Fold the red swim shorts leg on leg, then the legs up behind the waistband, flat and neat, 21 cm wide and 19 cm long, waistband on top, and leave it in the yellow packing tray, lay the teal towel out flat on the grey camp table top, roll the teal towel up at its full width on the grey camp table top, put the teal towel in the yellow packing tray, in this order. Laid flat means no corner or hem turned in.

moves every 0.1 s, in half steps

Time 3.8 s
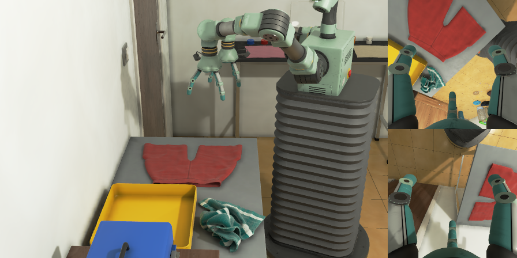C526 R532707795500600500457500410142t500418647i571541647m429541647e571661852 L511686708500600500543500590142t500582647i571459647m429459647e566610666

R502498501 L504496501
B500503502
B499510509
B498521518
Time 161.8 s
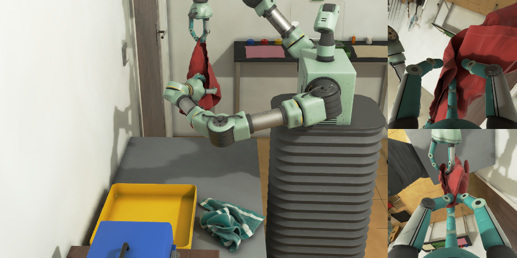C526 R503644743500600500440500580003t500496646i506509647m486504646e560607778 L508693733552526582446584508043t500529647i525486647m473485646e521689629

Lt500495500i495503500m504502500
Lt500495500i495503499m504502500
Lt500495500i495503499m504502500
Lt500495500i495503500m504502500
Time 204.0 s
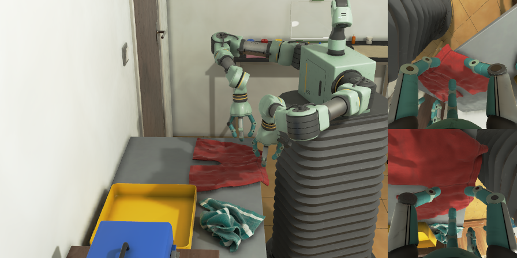C526 R544741718505598483580486442053t500465646i531518646m470517646e528664794 L563741670496598517475515405054t500534646i530482646m469482646e581667594

hold
hold
hold
R490500509 L495498514498502501500
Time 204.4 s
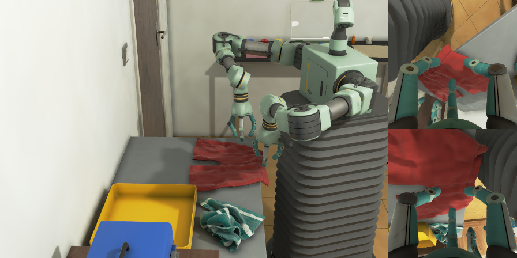C526 R544741718505598483580486442053t500465646i531518646m470517646e528665794 L563741670496598517474515405054t500534646i530482646m469482646e581667594

R484498519502502501500 L495498528
R472496533504504501500 L493498550496506499500
R461498546507504502500 L489498567493506498500
R451498555509506502500 L485498581491510498500
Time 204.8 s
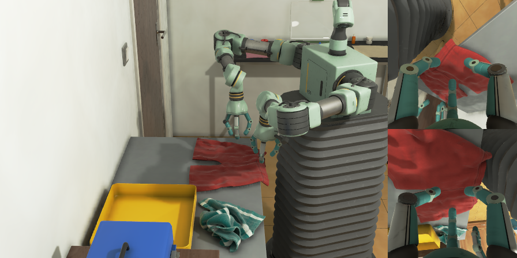C526 R539741724504599486579488440053t500465646i531518646m470517646e530664799 L561741679497599514471513405054t500534646i530482646m469482646e574667601

R443500559509506504500 L483500590489510499500
R443502559511506503500 L484502593489510499500e431492612
R447502558511506503500 L486504593489510499500
R451504555511506501500 L487504590491510498500
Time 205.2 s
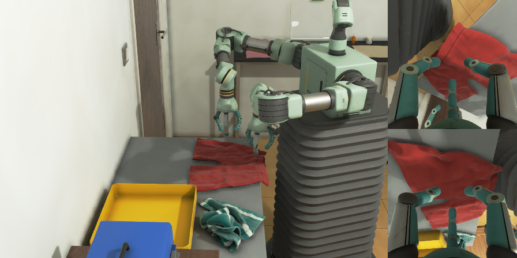C526 R530742733503600491577492437053t500465646i531518646m470517646e533662806 L558742693498600508466507406054t500534646i530482646m469482646e561666620

R455504554509508504500 L489504588491512498500
R458506551509508504500e511490518 L491504588492512500500
R461506548509508504500e508492514 L493506587490512501500
R463506545509506502500 L494508586492510500500
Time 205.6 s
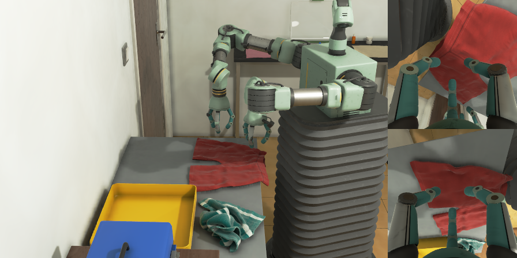C526 R521743743501600496574497433053t500465646i531518646m470517646e536661810 L556743709500600503460502409054t500534646i530482646m469482646e554666640

R466510544507506502500 L496510586494508500500
R468518544502504501500 L498518583496508501500
R470526541501504502500 L498526583496508501500
R474532540498504501500 L499534581499508502500
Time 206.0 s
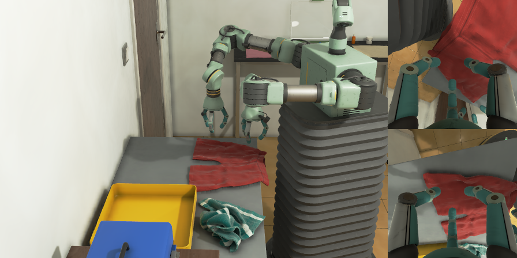C526 R514747752500600499572499430053t500465646i531518646m470517646e538662814 L555747726500600498454498411054t500534646i530482646m469482646e552667657

R475538538499506502500 L499540579499508502500
R480542534496504501500 L500542575499508502500
R483542529497504503500 L502542568499506502500
R487534522 L504534553499504502500
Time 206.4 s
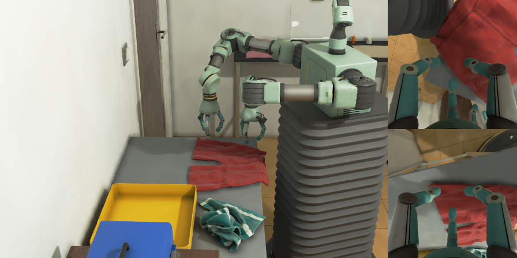C526 R510755758499600497570498428053t500465646i531518646m470517646e540667817 L555755739499600497451497413054t500534646i530482646m469482646e553673672

R492524515 L504524538501504502500
R498512507500502500500 L503512520
hold
hold
